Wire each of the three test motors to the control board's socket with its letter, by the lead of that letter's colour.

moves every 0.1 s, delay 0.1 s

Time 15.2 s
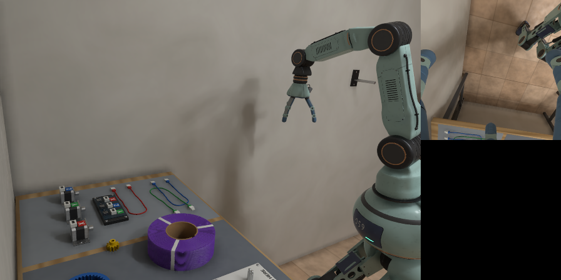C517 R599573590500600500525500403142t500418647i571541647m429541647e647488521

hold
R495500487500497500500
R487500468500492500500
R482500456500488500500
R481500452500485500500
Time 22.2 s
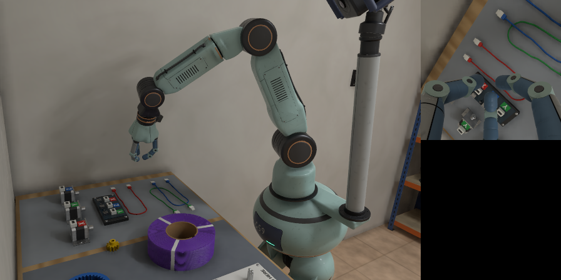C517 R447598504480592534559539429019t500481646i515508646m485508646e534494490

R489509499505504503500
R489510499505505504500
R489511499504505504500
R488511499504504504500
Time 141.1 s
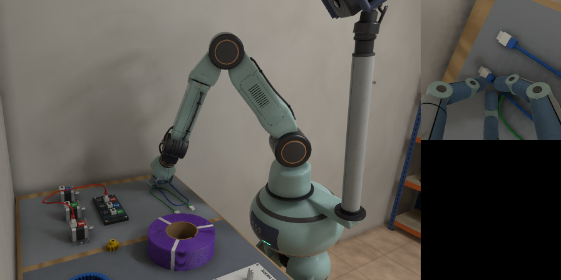C517 R457634534467578553541563434011t500486645i511507645m489507645e514505494

R498506502499500499500t500506498i492495496m508495496
R499503501t500496503i505503504m494503504
Rt500498502i504502503m495503503
R500500500i506504503
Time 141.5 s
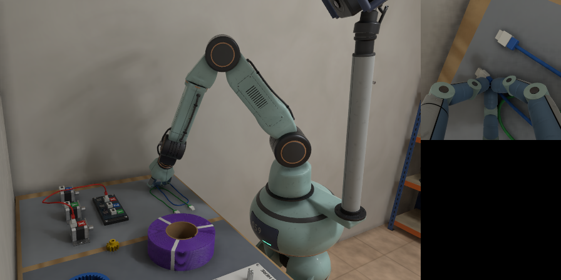C517 R456636535468579552542561433006t500488645i509505645m491505645e511507495

Rm496503502
Rt500505500i498499501m502499501
R500502500
R500504500t500505500m503499501
R499505500t500505500i496499501m504499501
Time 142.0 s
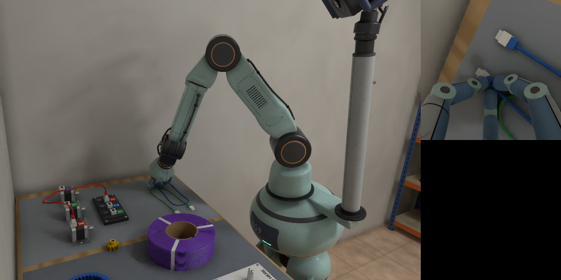C517 R456636535468579552542561433007t500488647i510505646m490505646e512507495

R499505501t500505500i496500501m504500501
Rt500501500i496500501m504500501
R499505502t500500499i495500500m505500500
Ri494500500m506499500
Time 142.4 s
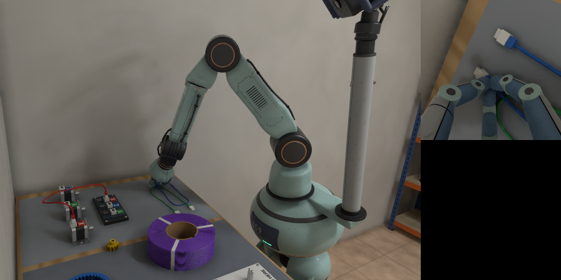C517 R457636534468579552541561433001t500490648i508501647m492502647e511507495

Ri494500500m506500500
Rt500503499i497502500m503502500
R499504502t500510496i490499495m510499495
R499500502
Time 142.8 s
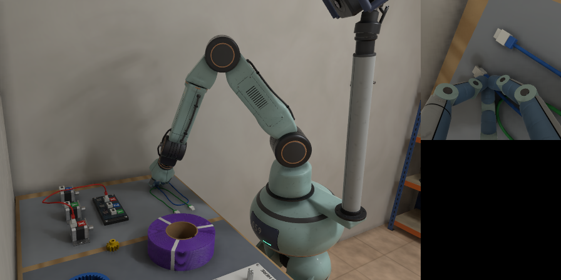C517 R457637534468579552541561433002t500488648i507499647m493499647e511507495

R499496501m510499495
R500493501i490498495
R500490500i489497494m510496494
R500487500t500508496i488496494m511496494
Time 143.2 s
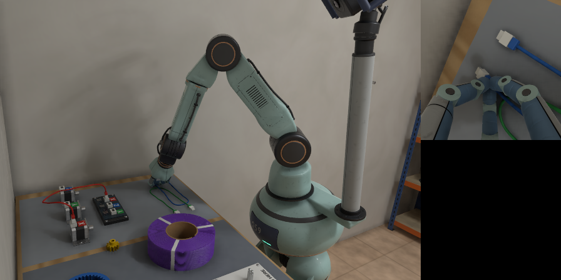C517 R456635535468579552542561433000t500491647i507501647m494502647e512506495

R500485500t500509495i487495493m513495493
R500485500t500510495i486495492m514494492
R500485500t500511494i485494491m515494491
R500490500t500511494i484493490m516493490
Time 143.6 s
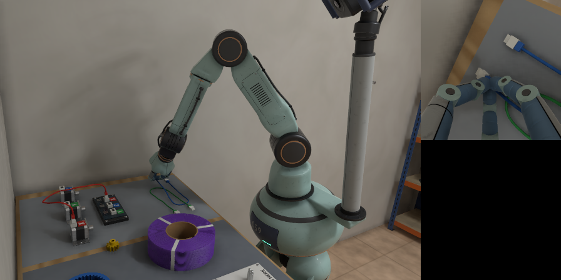C517 R456629535468579552542561433000t500491647i507501647m494502647e517502495

Rt500512493i483493489m517492489
Rt500513493i482492489
Ri481492488m519491488
Rt500511495i485494491m515493491
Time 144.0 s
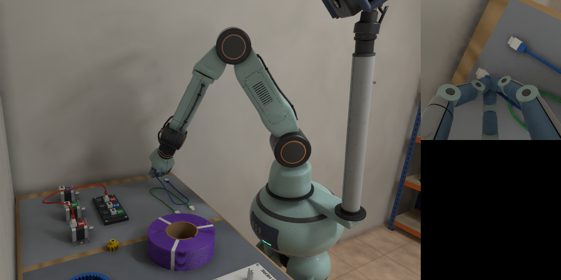C517 R456627535468579552542561433000t500492647i506501647m494502647e519501495

R501498500t500506497i490497495m510496495
R501496499499501500500m509496495
R501493498498502501500t500507496i489496494m510496494
R500490496498503501500t500508495i488495493m512495493
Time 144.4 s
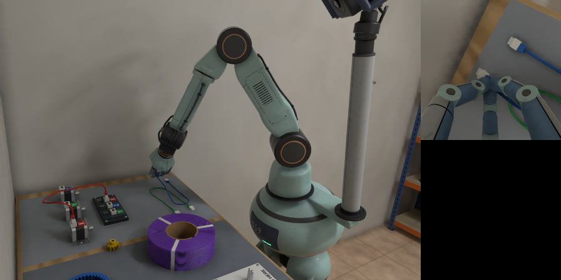C517 R456626535468579552542561433000t500491647i506502647m494502647e520500495

R501487493497505501500t500509495i487495492m513494492
R502484491496507501500t500510495i486494492m514493492
R503480489496509502500t500511495i485493491m515493491
R503478487495510502500t500512494i484493490m516492490
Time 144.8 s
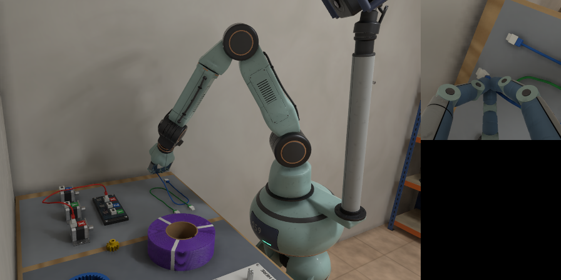C517 R457620532470581551535558427000t500492647i506502647m494502647e525497494

R503475485493512503500i483492489m517492489
R503472484492513503500t500513493i482492488m518491488
R504469482491515503500t500512494i483492490m516492490
R504467481490517504500t500507496i489496494m511495494
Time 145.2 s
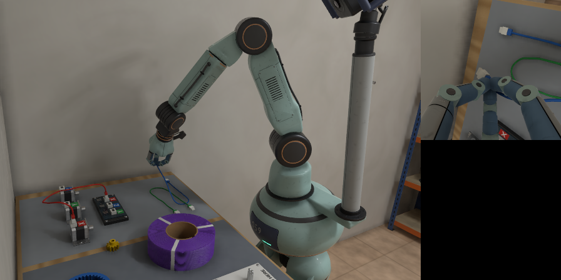C517 R458609526475584548519552417000t500492647i506502647m494502647e534493493

R503465480489519504500t500506497i490496495m510496495
R503465480489520504500
R502465480488521505500m510495494
R502464481488521505500t500508496i488495493m511494493
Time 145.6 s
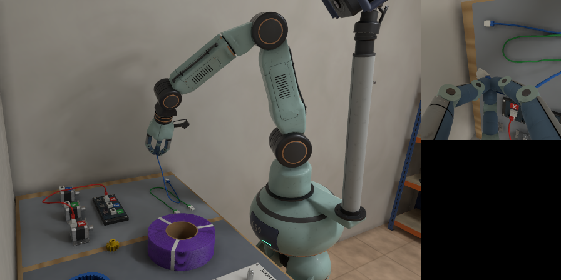C517 R460595517482590540492539408000t500492647i506502648m494502648e543489492

R501465484488521504500t500509495i487494492m513494492
R501465486488521504500t500510495i486494492m514493492
R500464489488522505500t500507496i489496494m511495494
R500464491488521505500t500506497i490496495m510496495
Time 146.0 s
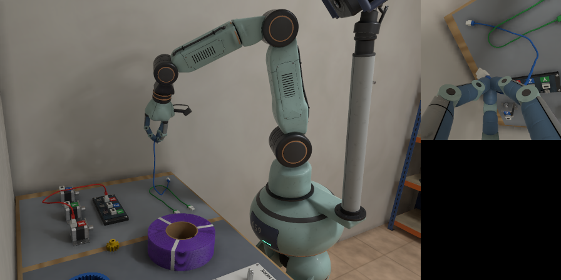C517 R461579509486595529460521411000t500492647i506502647m494502647e550487493

R499463494488521505500
R498462497488521505500m510495494
R498461500488521505500t500508496i489495493m511494493
R498460502489520505500i487494493m512494493
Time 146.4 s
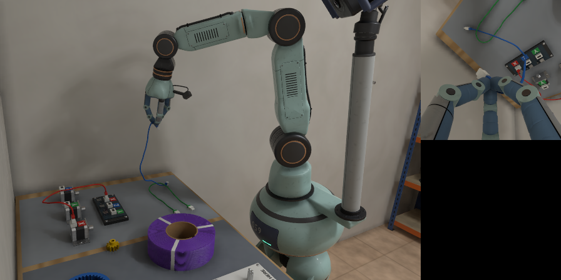C517 R461565506486597518436504424000t500492647i507502648m494503648e555486493

R497460504489519504500i488495493
R496462506490518504500t500507497i490496495m510496495
R496464508491517504500
R497468509492515503500
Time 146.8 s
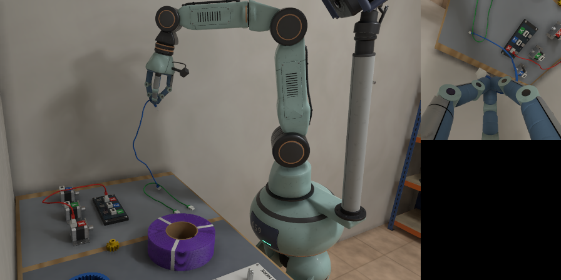C517 R459548507482598506416488447000t500492647i506502648m494502648e557485493

R498471509493513503500t500507496i489495494m511495494
R497474509494511503500t500508496i488494493m512494493
R498478508495509502500t500509495i486494492m513493492
R498481508496507502500t500507496i490496494m510495494
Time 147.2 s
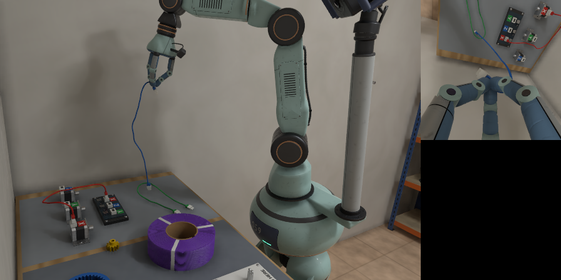C517 R458534510478598499408479468000t500492647i507502648m494503648e556485494

R498485507497505502500
R498487506497504501500t500507497
R499492504498503500500
R499495502
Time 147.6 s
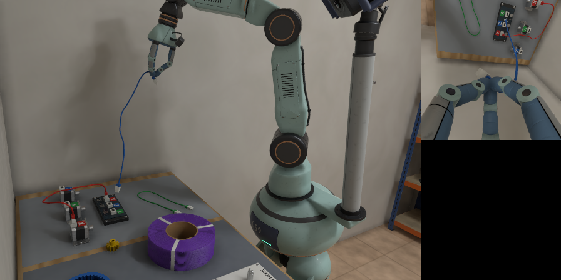C517 R457526513475597495406474479000t500492647i507502648m494503648e554486495

R500498501500501500500
hold
R500500500
hold
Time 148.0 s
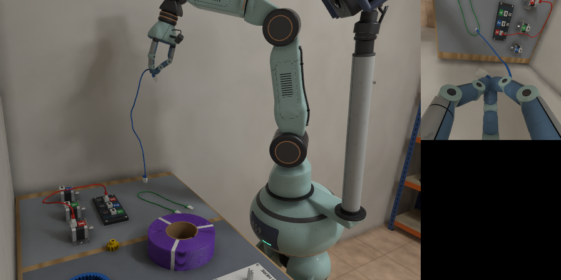C517 R457524514475597495405474481000t500492647i507502648m494503648e554486495

hold
hold
hold
hold
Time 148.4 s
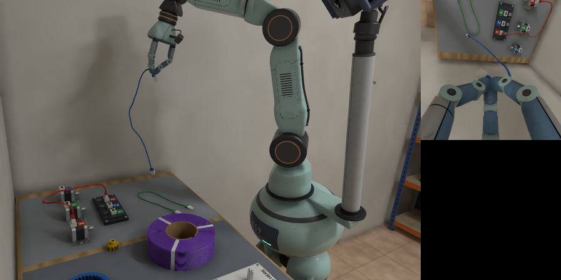C517 R457524514475597495405474481000t500492647i507502648m494503648e554486495

hold
hold
hold
hold
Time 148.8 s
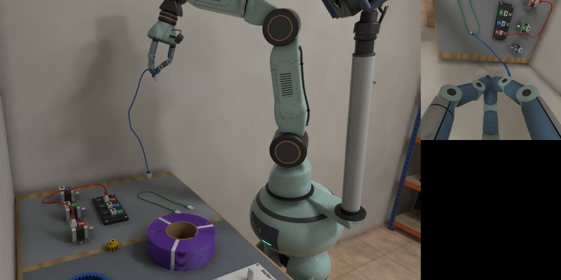C517 R457524514475597495405474481000t500492647i507502648m494503648e554486495

hold
hold
hold
hold
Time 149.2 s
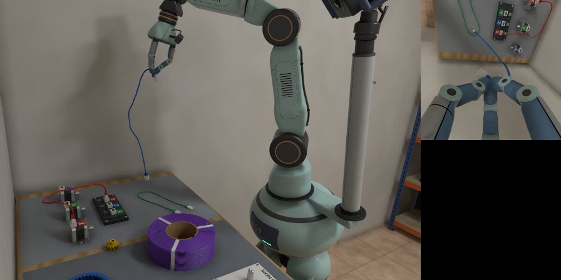C517 R457524514475597495405474481000t500492647i507502648m494503648e554486495

hold
hold
hold
hold
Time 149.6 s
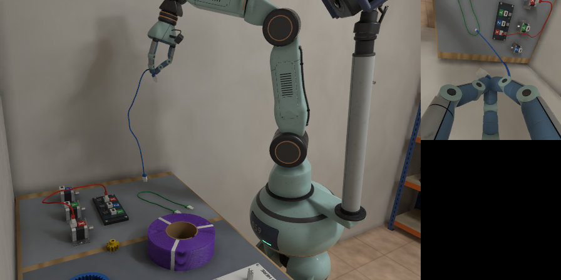C517 R457524514475597495405474481000t500492647i507502648m494503648e554486495

hold
hold
hold
hold
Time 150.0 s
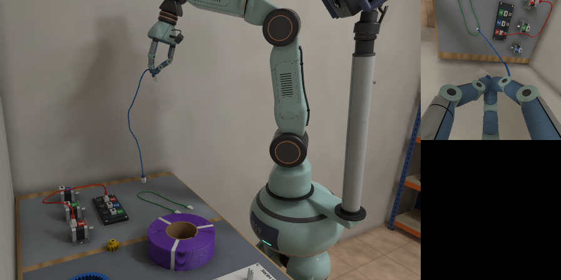C517 R457524514475597495405474481000t500492647i507502648m494503648e554486495

hold
hold
hold
hold
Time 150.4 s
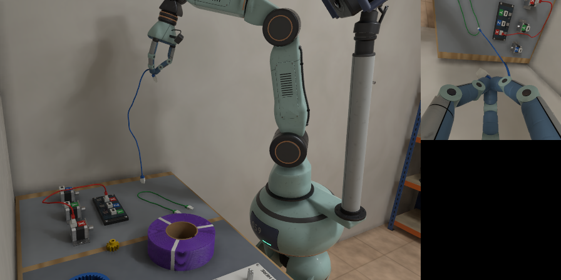C517 R457524514475597495405474481000t500492647i507502648m494503648e554486495

hold
hold
hold
hold
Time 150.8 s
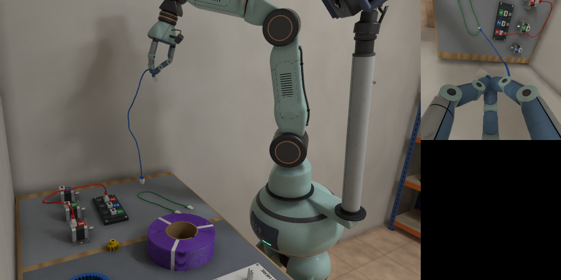C517 R457524514475597495405474481000t500492647i507502648m494503648e554486495

hold
hold
hold
hold
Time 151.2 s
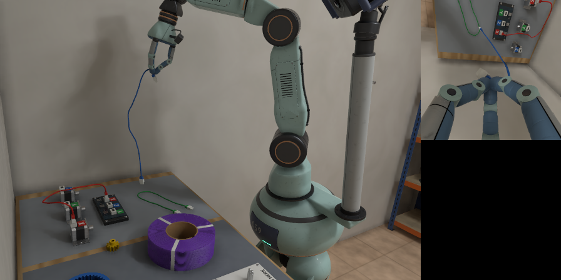C517 R457524514475597495405474481000t500492647i507502648m494503648e554486495

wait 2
R500501503500501501500
R499503507500503501500
R499505512499505502500
R498507516499507502500
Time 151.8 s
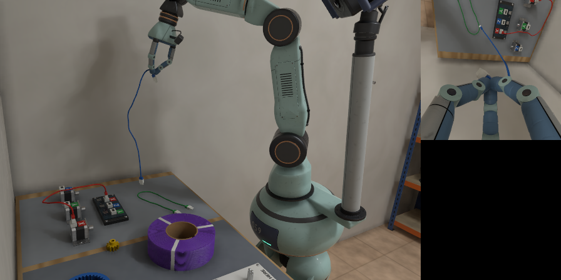C517 R456525516474596495405473483000t500492647i507502648m494503648e554486495

R498508520500509503500
R497510523500510504500
R496512524499511504500
R494513525499512505500
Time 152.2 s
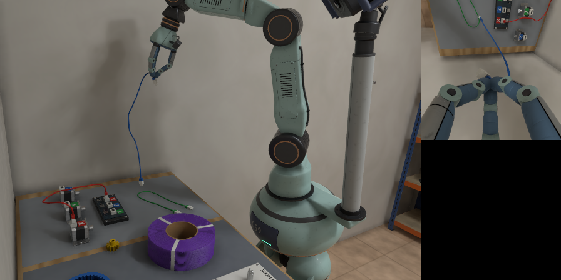C517 R455528524469595498405469495000t500492647i507502648m494503648e555486495

R493514524499512505500
R492515522498512506500
R491517519498512507500
R490517514498511507500
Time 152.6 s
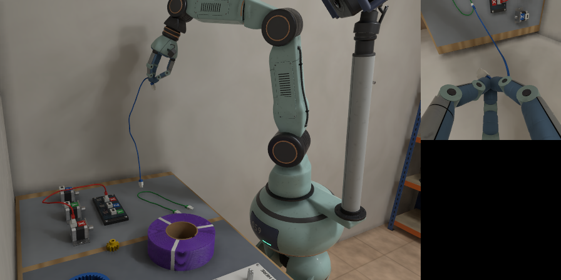C517 R453534533463593501408463511000t500492647i507502648m494503648e554486496

R488517507497510507500
R486517501496508507500
R484516493496505508500
R482516486495503508500
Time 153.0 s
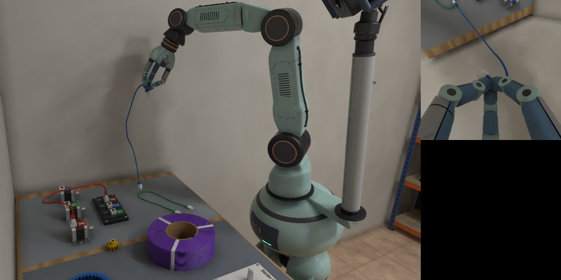C517 R447542538453588503416454529000t500492647i507502648m494503648e553486496

R481516479494500508500
R480517474494498508500
R479517469494494508500
R478517465494491507500
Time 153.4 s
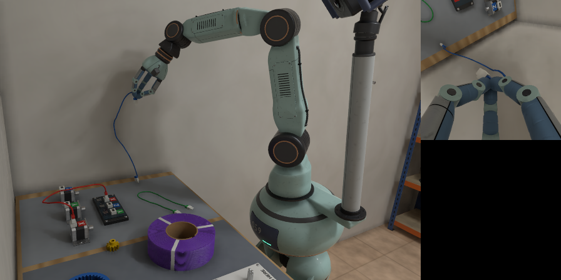C517 R439548532445583498421448533000t500492647i507502648m494503648e553486496

R476517463495487506500t500507496i489495494
R476518463496483505500t500508495i488495493m511494493
R477518465498479505500t500509495i487494492m513493492
R476519466500475504500t500510495i486493492m514493492
